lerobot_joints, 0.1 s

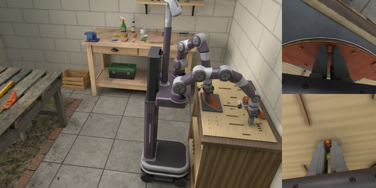R joints 3 48 22 61 0 42 -3, 591 -216 25, 11 0 -99, 0 100 0, 13. L joints -43 9 35 117 -35 17 96, 305 9 56, 18 6 -98, -34 94 0, 13. Torso joints 691. Base. Camera -7 -1654 1097, -12 84 -53, 99 15 1
{"right_j1.pos": 2.9, "right_j2.pos": 48.0, "right_j3.pos": 22.4, "right_j4.pos": 60.7, "right_j5.pos": 0.2, "right_j6.pos": 42.5, "right_j7.pos": -3.2, "right_grip.pos": 13, "left_j1.pos": -43.3, "left_j2.pos": 8.9, "left_j3.pos": 35.0, "left_j4.pos": 117.2, "left_j5.pos": -34.9, "left_j6.pos": 16.8, "left_j7.pos": 96.4, "left_grip.pos": 13, "t1.pos": 690.7, "forward.pos": 0.0, "left.pos": 0.0, "turn_left.pos": 0.0}

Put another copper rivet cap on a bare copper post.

{"right_j1.pos": 2.9, "right_j2.pos": 48.0, "right_j3.pos": 22.5, "right_j4.pos": 60.7, "right_j5.pos": 0.2, "right_j6.pos": 42.4, "right_j7.pos": -3.2, "right_grip.pos": 0, "left_j1.pos": -43.3, "left_j2.pos": 8.9, "left_j3.pos": 36.4, "left_j4.pos": 116.4, "left_j5.pos": -36.3, "left_j6.pos": 16.1, "left_j7.pos": 97.8, "left_grip.pos": 0, "t1.pos": 690.7, "forward.pos": 0.0, "left.pos": -0.1, "turn_left.pos": 0.0}
